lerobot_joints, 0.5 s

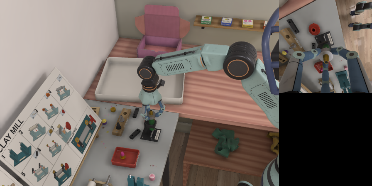R joints -11 24 78 -2 67 -133, 535 97 133, 1 0 -100, -81 59 0, 30, tips 0 -22 146, 21 12 145, -20 12 146. Torso joints 152. Base. Camera -33 1001 1196, 42 -62 -66, -86 -51 -7
{"j1.pos": -10.5, "j2.pos": 23.8, "j3.pos": 77.7, "j4.pos": -2.2, "j5.pos": 66.9, "j6.pos": -132.6, "grip.pos": 21, "thumb_x.pos": 0.0, "thumb_y.pos": -21.6, "thumb_z.pos": 145.5, "index_x.pos": 20.9, "index_y.pos": 12.2, "index_z.pos": 145.2, "middle_x.pos": -20.3, "middle_y.pos": 11.8, "middle_z.pos": 145.8, "t1.pos": 151.7, "forward.pos": 0.0, "left.pos": 0.0, "turn_left.pos": 0.0}

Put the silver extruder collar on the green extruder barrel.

{"j1.pos": -10.6, "j2.pos": 24.0, "j3.pos": 77.6, "j4.pos": -2.3, "j5.pos": 66.9, "j6.pos": -68.9, "grip.pos": 11, "thumb_x.pos": 0.0, "thumb_y.pos": 8.8, "thumb_z.pos": 127.4, "index_x.pos": -16.5, "index_y.pos": -8.0, "index_z.pos": 116.6, "middle_x.pos": 16.1, "middle_y.pos": -11.2, "middle_z.pos": 115.9, "t1.pos": 151.6, "forward.pos": 0.1, "left.pos": 0.0, "turn_left.pos": 0.0}
